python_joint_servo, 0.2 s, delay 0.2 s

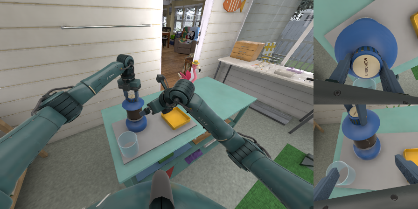R joints 50 13 -46 113 -141 89 21, 483 36 284, 49 48 -73, 70 -71 1, 110. L joints 79 17 -62 54 -113 103 19, 605 163 243, -1 0 -100, -22 -98 0, 52. Torso joints 466. Base. Camera 114 3 605, 77 2 -63, 3 -100 0
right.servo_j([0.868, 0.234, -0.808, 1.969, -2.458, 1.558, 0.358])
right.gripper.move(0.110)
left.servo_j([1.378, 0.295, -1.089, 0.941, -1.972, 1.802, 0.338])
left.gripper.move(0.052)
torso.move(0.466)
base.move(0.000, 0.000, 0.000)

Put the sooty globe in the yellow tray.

right.servo_j([0.868, 0.235, -0.807, 1.967, -2.457, 1.556, 0.356])
left.servo_j([1.347, 0.256, -0.995, 0.922, -2.078, 1.830, 1.248])
left.gripper.move(0.042)
